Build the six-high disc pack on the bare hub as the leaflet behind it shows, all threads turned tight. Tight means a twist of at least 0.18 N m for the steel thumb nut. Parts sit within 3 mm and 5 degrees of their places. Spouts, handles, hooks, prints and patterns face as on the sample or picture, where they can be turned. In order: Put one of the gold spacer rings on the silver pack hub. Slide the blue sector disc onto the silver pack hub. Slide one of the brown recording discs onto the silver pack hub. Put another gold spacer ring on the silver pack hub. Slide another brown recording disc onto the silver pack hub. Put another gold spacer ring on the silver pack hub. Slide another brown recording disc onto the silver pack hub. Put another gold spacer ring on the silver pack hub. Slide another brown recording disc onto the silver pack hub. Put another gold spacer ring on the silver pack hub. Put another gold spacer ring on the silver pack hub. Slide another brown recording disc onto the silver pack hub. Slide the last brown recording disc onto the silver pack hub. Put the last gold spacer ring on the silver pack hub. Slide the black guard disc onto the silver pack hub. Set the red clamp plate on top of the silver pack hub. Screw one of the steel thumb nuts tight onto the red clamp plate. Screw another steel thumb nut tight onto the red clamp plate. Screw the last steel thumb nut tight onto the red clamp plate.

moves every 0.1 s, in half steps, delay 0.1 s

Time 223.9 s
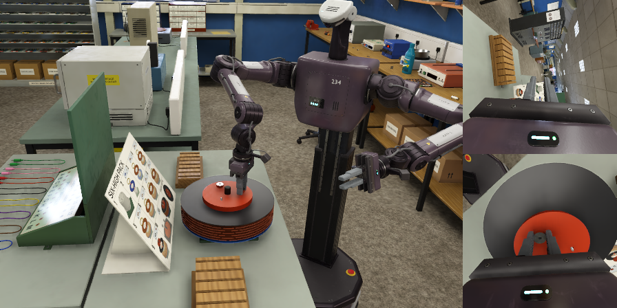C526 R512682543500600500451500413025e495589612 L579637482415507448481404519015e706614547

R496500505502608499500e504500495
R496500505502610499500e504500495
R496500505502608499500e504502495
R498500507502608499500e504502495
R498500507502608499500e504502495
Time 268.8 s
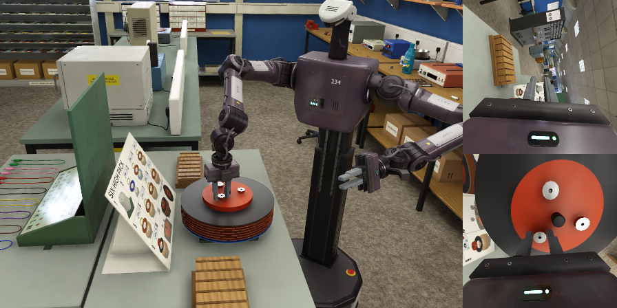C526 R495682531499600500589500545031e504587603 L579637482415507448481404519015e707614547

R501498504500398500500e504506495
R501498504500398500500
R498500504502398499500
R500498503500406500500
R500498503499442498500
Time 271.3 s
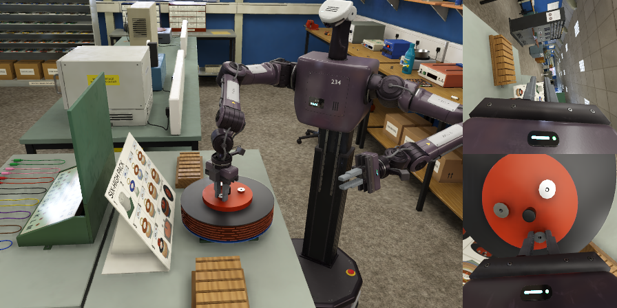C526 R495682531500600500559500419023e502593603 L579637482415507448481404519015e707614547

R499498506500608500500e507504492
R499498506500606500500e507504492
R499498506500606500500e508500491
R499498506500608500500e507504492
R499498506500606500500e505506494
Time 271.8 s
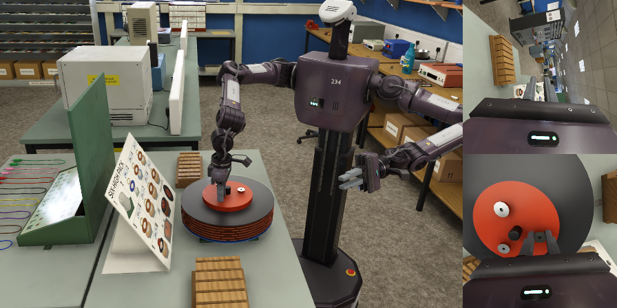C526 R495682531500600500471500404023e502592603 L579637482415507448481404518015e707614547

R499498506500606500500e507502492
R499498506500608500500e507502492
R499498506500608500500e507504492
R499498506500606500500e507504492
R499498506500606500500e507504492
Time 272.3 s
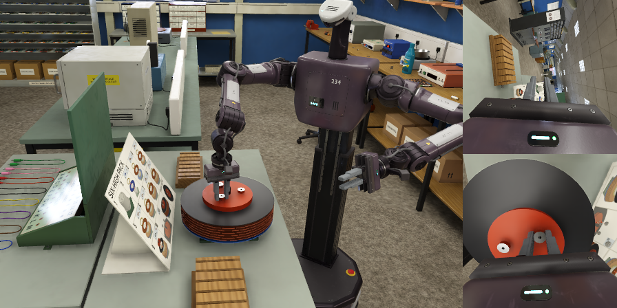C526 R495682531500600500403500475023e502593603 L579637482415507448481404518015e707614547

R499498506500606500500e507502492
R499498506500608500500e507502492
R499498506500608500500
R499498506500606500500e506518491
R499498506500598500500
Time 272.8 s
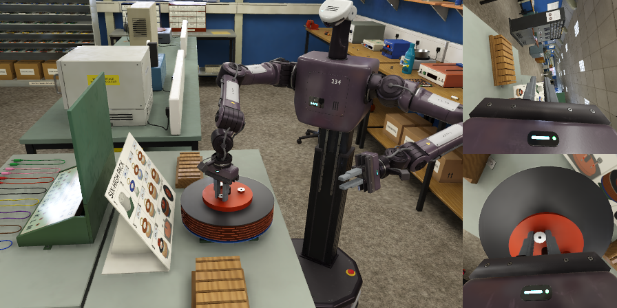C526 R495682531500600500428500570023e502594603 L579637482415507448481404519015e707614547

R499498506500562500500
R499498506500522500500
hold
hold
R499498506500492500510
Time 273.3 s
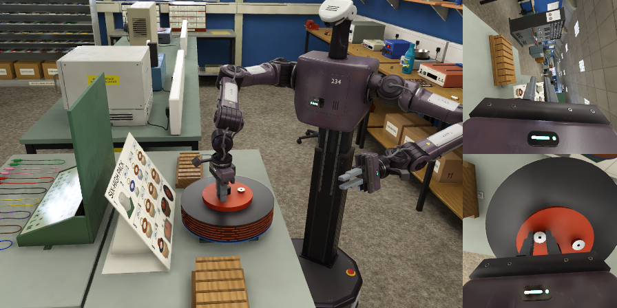C526 R495682531500600500459500591023e501596604 L579637482415507448481404518015e707613547

R499496506500480500508
R499496506500448500500
R499496506500414500500e513480490
R500496503500398500500
R501498502500398500500
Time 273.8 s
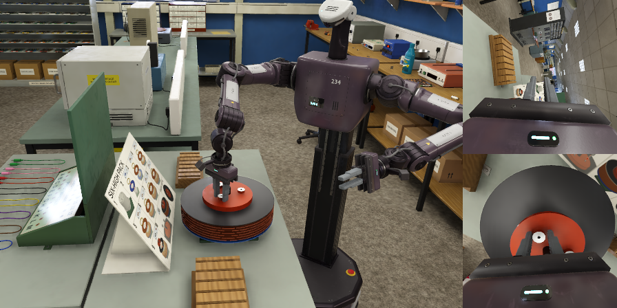C526 R494682532500600500422500563031e502593604 L579637482415507448481404519015e707614547

R502498503500398500500
R501500504500398500500e512478493
R500500503500398500500
R501498504500398500500e511490492
R501498504500398500500e505504494
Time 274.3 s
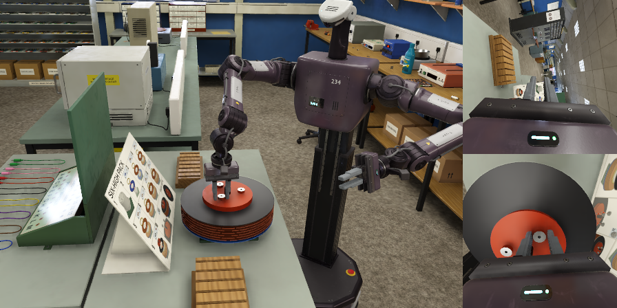C526 R494682531500600500405500470031e504587602 L579637482415507448481404519015e707614547

R499498506500398500500
R498500504500400500500e507504492
R500498503500398500500e504510495
R501498504499398498500e502512493
R501500504500398500500
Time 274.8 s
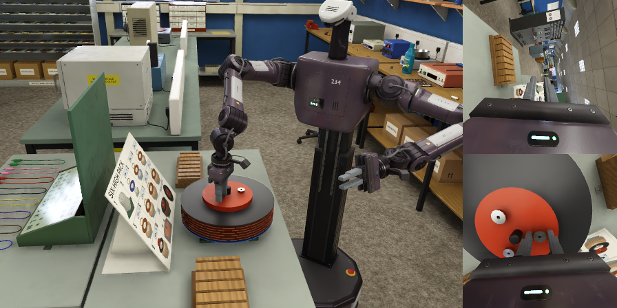C526 R494682531500600500471500404031e504587602 L579637482415507448481404518015e707614547

R500500503500398500500e507504492
R500498503500398500500e504508495
R501498504500400500500e502508496
R501500504500398500500
R500500503499398498500e507502492
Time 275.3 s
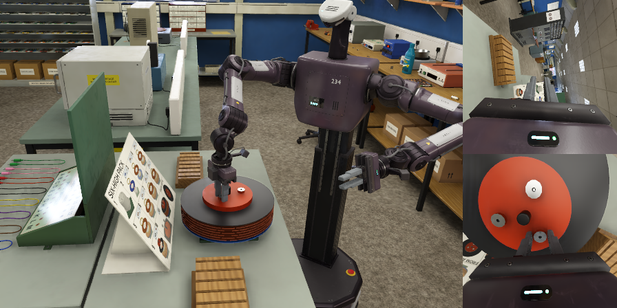C526 R495682531500600501563501422031e504587602 L579637482415507448481404519015e707614547

R500498503499398498500e504506495
R499498506500398500500e504506495
R499498506500398500500e505504494
R500498503500398500500e505506494
R500498503500398500500e505506494
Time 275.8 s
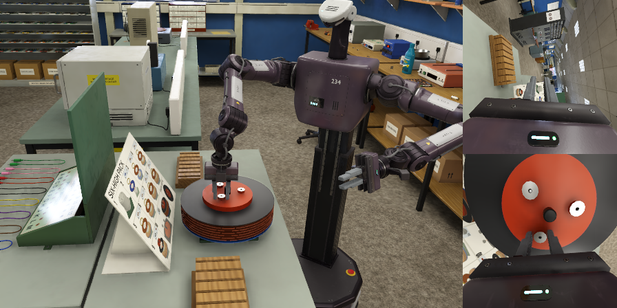C526 R494682531500600501600500508031e504587602 L579637482415507448481404519015e707614547

R501500504500400500500e505504494
R501500504499398498500e504506495
R501498504499398498500e502506496
R498498504500398500500
R498500504500398500500
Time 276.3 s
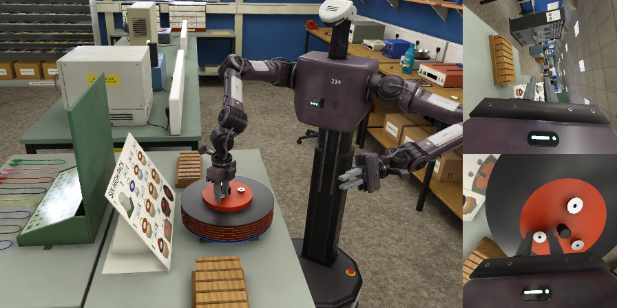C526 R495682531500600500549500587031e504587603 L579637482415507448481404519015e707614547

R501498502500406500500
R501498504500442500500
hold
hold
hold
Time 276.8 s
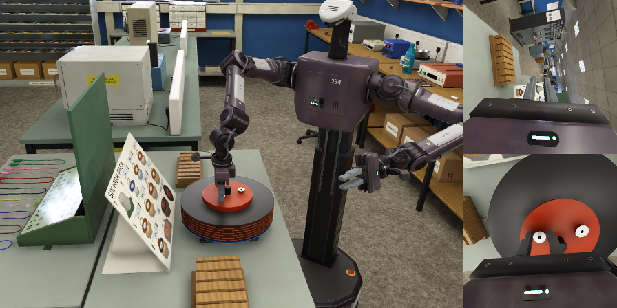C526 R494682531500600500496500600031e506583602 L579637482415507448481404519015e707614547

R501498504500504500469
R502498503500510500500
R501498502500520500500
R500500503498536501500
R499500506498566501500
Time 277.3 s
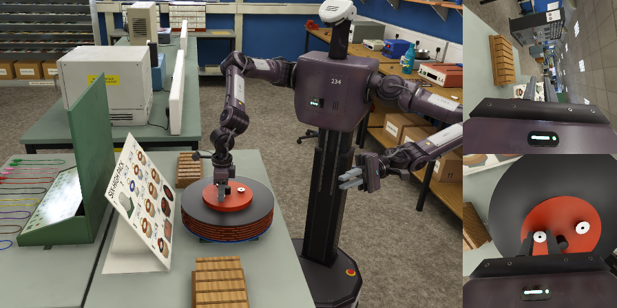C526 R495682531500600500513500599024e506584602 L579637482415507448481404519015e707614547

R499500506500592500500
R499500506499604498500
R499500506500608500500
R499500506500608500500
R499500506500606500500
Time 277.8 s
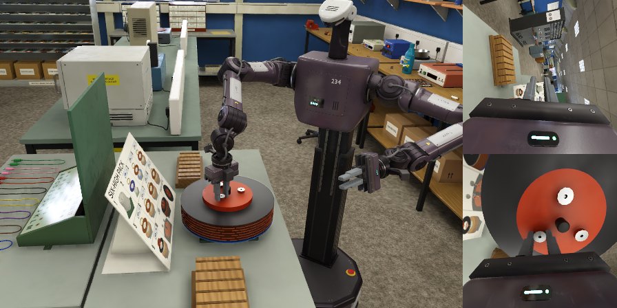C526 R495682531500600500583500555024e503589603 L579637482415507448481404519015e707614547

R499500506500606500500e500516497
R499500506500606500500
R499500506500608500500e505508494
R499500506500608500500e508498491
R499500506500606500500
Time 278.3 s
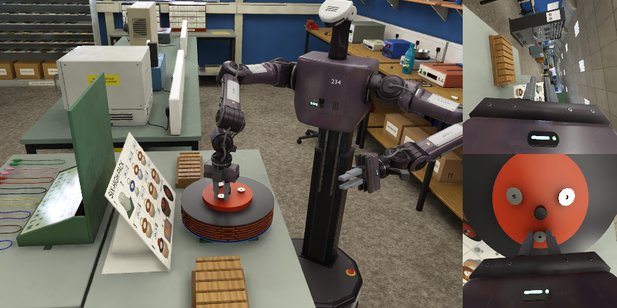C526 R495682531500600500586500449024e502592603 L579637482415507448481404519015e707614547

R499500506500606500500e505506494
R499500506500606500500e508500491
R499500506500606500500e507502492
R499500506500608500500e507502492
R501500504500608500500e508502491
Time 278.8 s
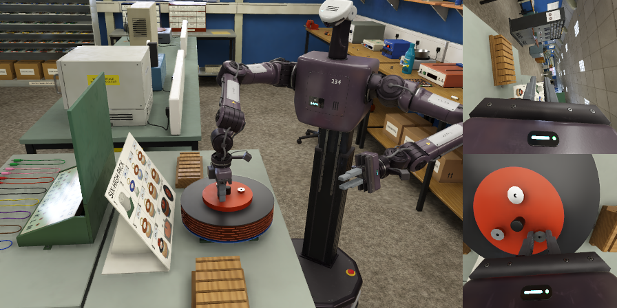C526 R494682531500600500512500401024e502592603 L579637482415507448481404519015e707614547

R501500504500606500500
R501500504500606500500e505506494
R501500504500608500500e508498491
R501500504500606500500e507502492
R501500504500606500500e505506494
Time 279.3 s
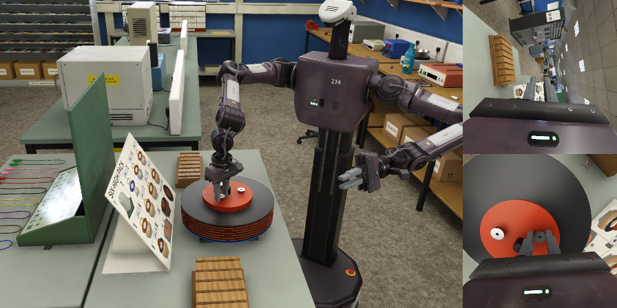C526 R495682531500600500421500439024e502592603 L579637482415507448481404519015e707614547

R499500506500606500500e507504492
R499500506500606500500e507504492
R499500506500608500500e507502492
R501500504500608500500e507502492
R501500504500606500500
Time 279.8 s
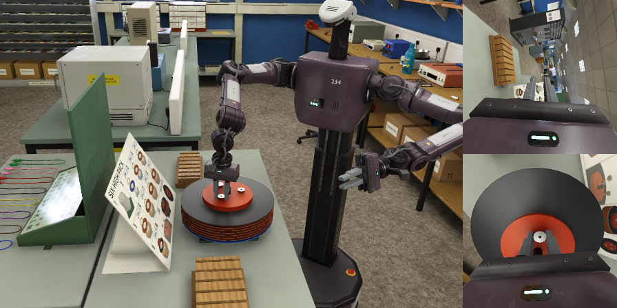C526 R495682531500600500406500535024e502592603 L579637482415507448481404519015e707614547

R501500504500606500500e506518491
R499500506500600500500
R499500506500562500500
R499500506500522500500
hold
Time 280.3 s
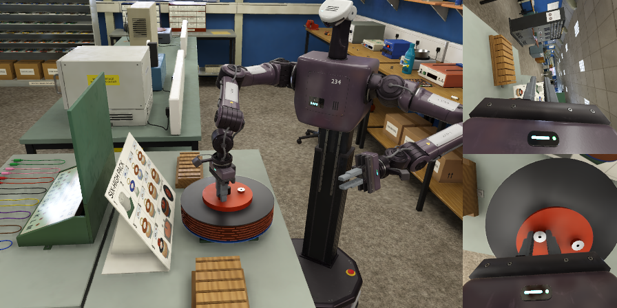C526 R495682531500600500458500591024e501595603 L579637482415507448481404518015e707614547

hold
R499500506500494500510
R499500506500482500507
R499500506500448500500
R499500506500414500500e510484493
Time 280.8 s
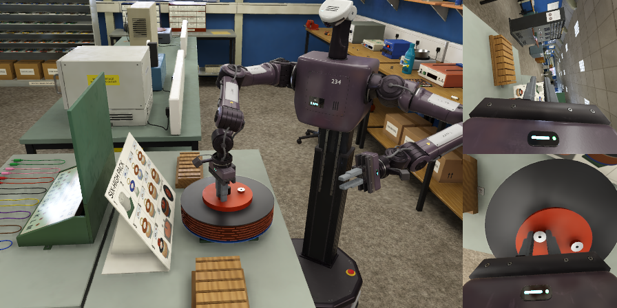C526 R495682531500600500443500582027e501595603 L579637482415507448481404518015e707614547

R500500503500398500500
R501496502499396498500
R502498503500398500500
R500498503500400500500e516478491
R500498503500398500500
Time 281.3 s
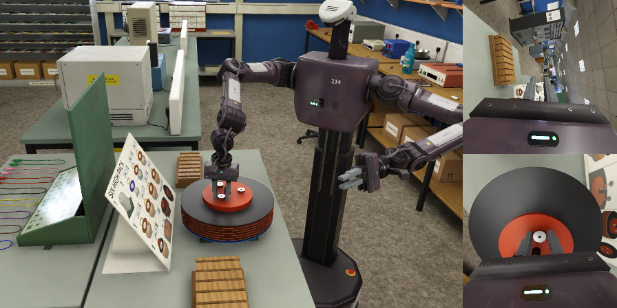C526 R495682531500600500400500508031e503590603 L579637482415507448481404519015e707614547

R500496503500398500500e510492493
R501498504500398500500e504506495
R499500506500398500500
R500500503500398500500e505502496
R500498503500400500500e504506495
